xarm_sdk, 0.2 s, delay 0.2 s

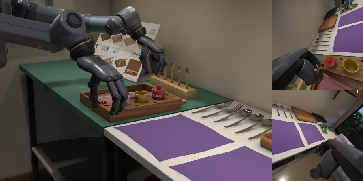R 412 -489 956, 0 0 -100, 76 -65 0, 55, tips 16 11 124, 27 82 125, 6 83 125, -16 83 121. L 645 -50 935, -2 -1 -100, -91 41 1, 22, tips 17 -27 123, 25 -66 124, 6 -66 125, -13 -41 66. Base. Camera 294 -1378 1264, 20 94 -29, 98 -21 2
right.set_servo_cartesian([412.1, -489.3, 956.0, 179.8, 0.1, 49.5])
right.set_gripper_position(489)
right.move_thumb(16.4, 10.8, 123.6)
right.move_index(26.8, 82.5, 124.6)
right.move_middle(5.6, 82.6, 124.7)
right.move_ring(-15.8, 82.6, 121.4)
left.set_servo_cartesian([644.6, -50.4, 934.6, 179.3, -1.1, -114.4])
left.set_gripper_position(197)
left.move_thumb(17.0, -27.2, 123.3)
left.move_index(25.2, -65.7, 124.4)
left.move_middle(5.6, -66.3, 124.7)
left.move_ring(-13.2, -40.6, 65.9)
base.move(0.0, 0.0, 0.0)

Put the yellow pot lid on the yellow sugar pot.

right.set_servo_cartesian([412.0, -489.1, 956.1, 179.7, 0.2, 49.4])
right.set_gripper_position(494)
right.move_thumb(16.3, 10.9, 123.6)
right.move_index(26.4, 82.7, 124.5)
right.move_middle(5.6, 82.8, 124.8)
right.move_ring(-15.3, 82.8, 121.4)
left.set_servo_cartesian([625.1, 41.3, 943.1, 176.3, -0.6, -106.1])
left.set_gripper_position(195)
left.move_thumb(16.9, -27.2, 123.3)
left.move_index(25.5, -65.0, 124.4)
left.move_middle(5.6, -65.7, 124.7)
left.move_ring(-13.2, -40.6, 66.7)
